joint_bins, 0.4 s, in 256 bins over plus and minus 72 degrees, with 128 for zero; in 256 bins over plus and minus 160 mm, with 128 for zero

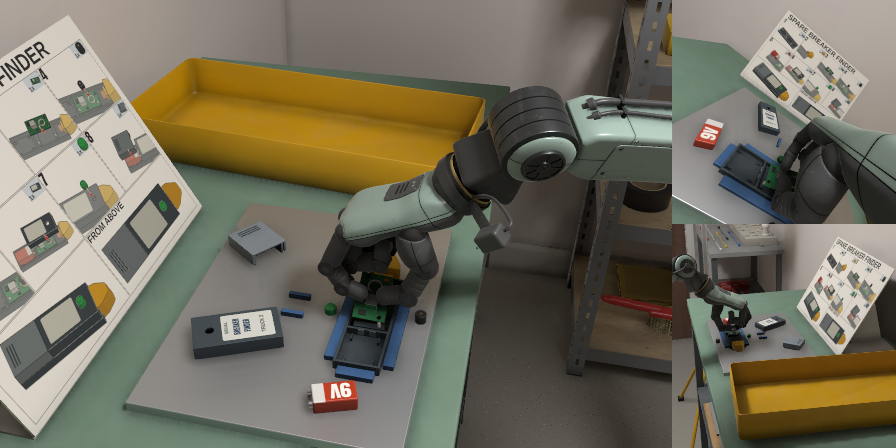R joints -1 -4 104 -21 -63 32, 565 -46 42, 9 -5 -100, 88 -47 10, 1, tips 22 41 129, 26 68 131, 8 54 76, -14 52 68. Torso joints 791. Camera 722 608 600, -15 -81 -56, -98 18 0

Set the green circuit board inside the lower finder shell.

127 128 127 127 129 130 0 129 128 128 128 128 128 128 128 128 128 128 128 128
